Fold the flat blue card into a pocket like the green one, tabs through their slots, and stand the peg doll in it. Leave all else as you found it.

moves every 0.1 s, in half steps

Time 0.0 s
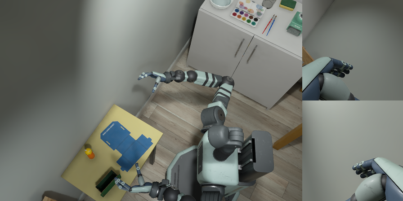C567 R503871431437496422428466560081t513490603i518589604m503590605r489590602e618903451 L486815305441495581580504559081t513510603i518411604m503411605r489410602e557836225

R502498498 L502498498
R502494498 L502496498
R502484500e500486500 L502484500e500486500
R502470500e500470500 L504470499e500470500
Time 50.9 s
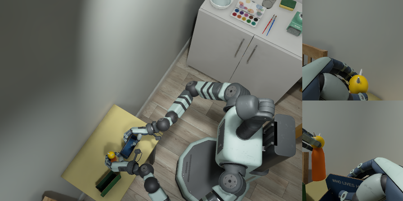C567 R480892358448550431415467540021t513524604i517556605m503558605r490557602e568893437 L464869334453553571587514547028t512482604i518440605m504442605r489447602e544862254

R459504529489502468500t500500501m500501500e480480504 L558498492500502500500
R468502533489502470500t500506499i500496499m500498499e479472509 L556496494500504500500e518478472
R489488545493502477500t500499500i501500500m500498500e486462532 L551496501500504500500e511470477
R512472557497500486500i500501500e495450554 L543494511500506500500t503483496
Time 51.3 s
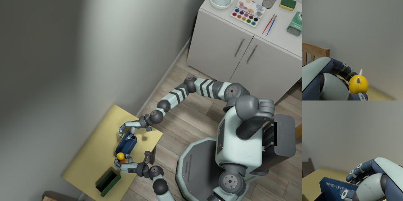C567 R475890366456554428411486544019t513525604i518555605m503557605r490557602e565887440 L475869333455553572588514545028t512482604i518440605m504442605r489447602e548859248

R530460565499500494500e507440570 L536498525500506498500
R539456567t500497500i500503500m500502500r500502500e520440573 L528498535500506500500
R540462561t500497500e527454560 L523498540500508500500
R534474552500500500500e529464549 L521500541500508500500
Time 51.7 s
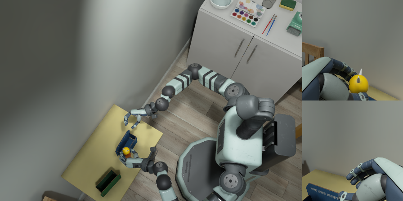C567 R482882379457555428411488544025t512521604i518558605m503558605r490559602e569875455 L481869341459553574590514541028t513482604i518440605m504442605r489447602e547859250

R528484543502502502500t500496500i500504500m500503500r500503500 L521498539500506500500
R524490538503502503500t500498500i500502500m500502500r500502500 L522498538500506500500
R522490538501504504500t500495500i500505500m500505500r500505500 L519498533500506500500
R522492538t500498500i500501500m500502500r500502500 L516496527500506500500
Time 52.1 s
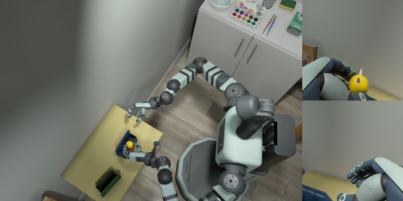C567 R487880388454554430412485546033t512517604i518562605m503562605r489563602e575871462 L485869348462553576592514537028t513482604i518440605m504442605r489447602e543859255

R524492536502502502500t500496500i500504500m500504500r500504500 L512498516
R524492536503502503500t500498500i500501500m500501500r500501500 L506498507
R524492536503504503500t500495500i500505500m500504500r500504500
R522494538503504503500t500498500i500501500m500501500r500501500
